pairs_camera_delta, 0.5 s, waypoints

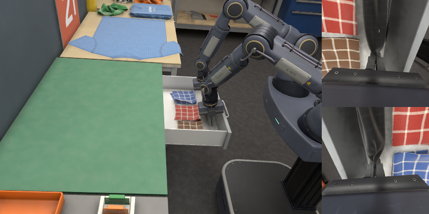R 242 -49 1389, 16 78 60, -99 12 11, 4. L 245 77 1226, 16 78 60, 99 -12 -11, 3. Base. Camera 1443, 7 -79 -61

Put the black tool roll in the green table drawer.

R: position x=-5 y=+9 z=+7 rotation rx=+0.0 ry=-0.5 rz=+0.7 grip=-1 | L: position x=-4 y=+9 z=+9 rotation rx=+0.0 ry=-0.5 rz=+0.7 grip=-3 | base forward=+0 left=+0 turn_left=+0.0
